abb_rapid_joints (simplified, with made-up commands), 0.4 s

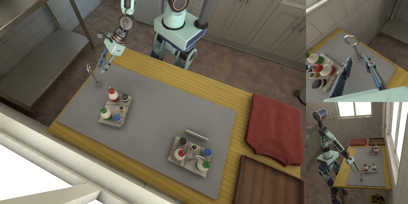R joints 34 26 35 134 -133 27 -44, 555 -59 147, 66 -17 -74, -25 -97 0, 40. Torso joints 420. Base. Camera 735 506 803, -32 -29 -90, -71 71 2
MoveAbsJ [33.6,25.7,35.1,133.7,-133.4,27.2,-43.7], v10, fine, tool0;
g_MoveTo 40.3;
Set_torso [420.2];
Set_base [0.0,0.0,0.0];

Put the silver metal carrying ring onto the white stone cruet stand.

MoveAbsJ [31.9,31.6,32.8,128.0,-133.9,27.8,-46.0], v100, fine, tool0;
Set_base [0.0,0.1,0.0];
